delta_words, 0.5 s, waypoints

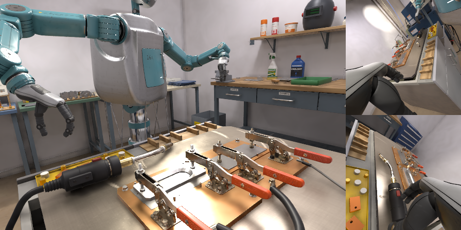R -342 171 574, 0 100 0, 99 0 -12, 58, tips 15 10 124, 21 83 125, 4 83 125. L 286 115 1280, -3 98 -17, 16 18 97, 96, tips 15 12 123, 21 -106 124, 4 -106 125. Base. Camera 1119, -1 24 97, 100 6 0

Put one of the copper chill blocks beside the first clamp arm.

R left 16 down 43 away 21 ccw 33 open 1t500500500i500500500m500500500 L right 0
